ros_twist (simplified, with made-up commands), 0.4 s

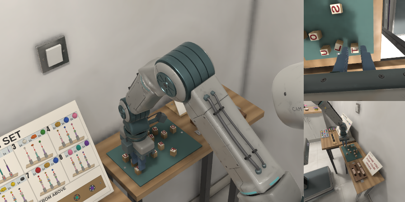R 567 -4 43, 0 0 -100, -100 5 0, 24. Base. Camera -171 533 1056, 59 -48 -64, -65 -76 -3

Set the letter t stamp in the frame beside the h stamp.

twist: {linear: {x: -0.001, y: 0.003, z: -0.035}, angular: {x: 0.00, y: 0.00, z: 0.00}}
gripper: {position: 0.024}
cmd_vel: {linear: {x: 0.000, y: 0.000}, angular: {z: 0.000}}
